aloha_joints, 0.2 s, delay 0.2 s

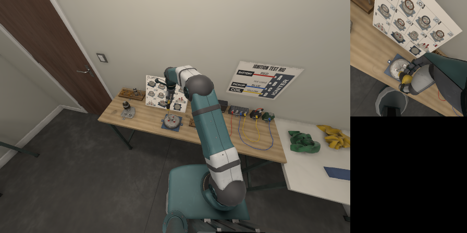R joints -20 50 70 60 41, 607 238 276, -56 21 -80, 75 -28 -60, 34, tips 16 22 124, 24 68 125, 6 74 125. Torso joints 833. Base. Head 1 54. Camera 13 174 925, 59 1 -81, 2 -100 0
[-0.354, 0.874, 1.217, 1.046, 0.715, 0.36, 0.016, 0.022, 0.124, 0.024, 0.068, 0.125, 0.006, 0.074, 0.125, 0.833, 0.000, 0.000, 0.000, 0.017, 0.943]

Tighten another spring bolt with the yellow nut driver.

[-0.352, 0.782, 1.395, 0.969, 1.566, 0.20, 0.017, 0.034, 0.121, 0.023, 0.061, 0.123, 0.006, 0.066, 0.123, 0.833, 0.000, 0.000, 0.000, 0.015, 0.941]
